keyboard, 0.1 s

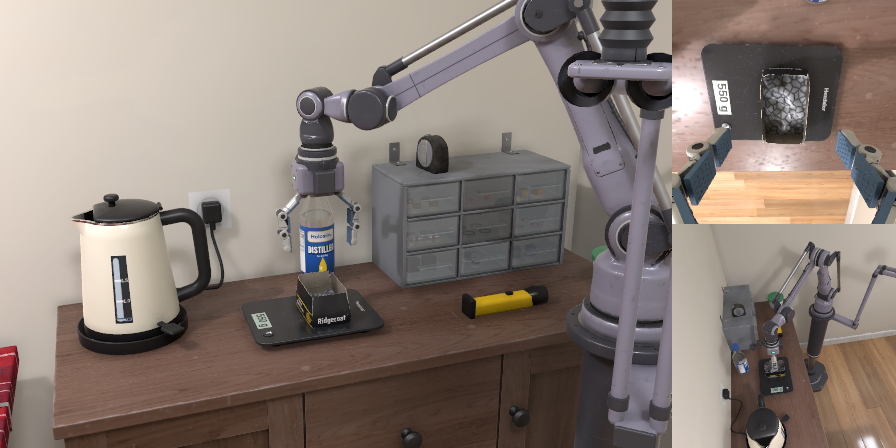R -34 418 1163, 0 100 -1, 96 0 29, 100. Camera 559, -1 31 95, 100 2 0

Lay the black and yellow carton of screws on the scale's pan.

esc
